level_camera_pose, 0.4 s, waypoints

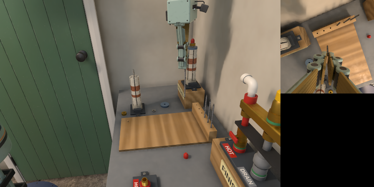R 156 248 717, 2 100 0, -46 1 -89, 3. Base. Camera 534, -4 46 89, 100 9 0
R539562429502600500454501411003 B500500500

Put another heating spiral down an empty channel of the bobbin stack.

R510543445500600500455500411000
